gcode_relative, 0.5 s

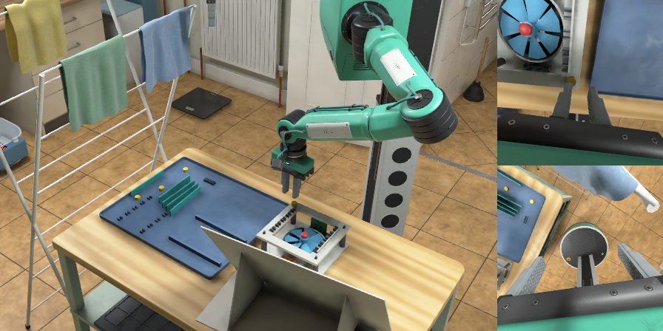R 498 -39 1298, 0 0 -100, 0 -100 0, 110. L 297 432 973, 0 0 -100, 72 -69 0, 24. Base. Camera 502 1781 2018, -5 -82 -58, -100 6 1

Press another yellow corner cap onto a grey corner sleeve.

T1 G91 G1 X1.3 Y0.0 Z-0.5
T2 G91 G1 X84.3 Y-73.6 Z2.2 A0.0 B0.0 C0.0 S28.0
